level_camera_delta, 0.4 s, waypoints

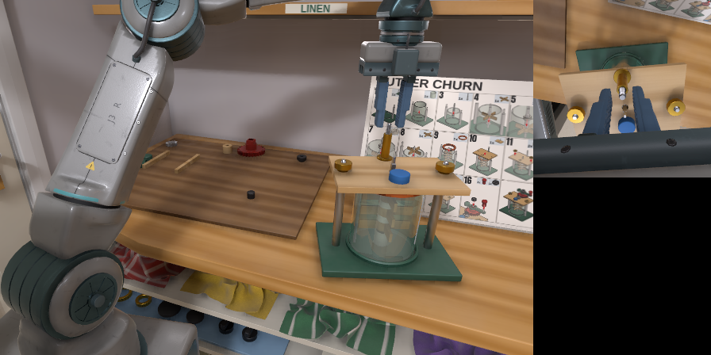R 205 160 583, 0 100 -1, 100 0 -5, 23. Base. Camera 390, 0 42 91, 100 0 0

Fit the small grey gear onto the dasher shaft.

R458454528502493500524 B500500500
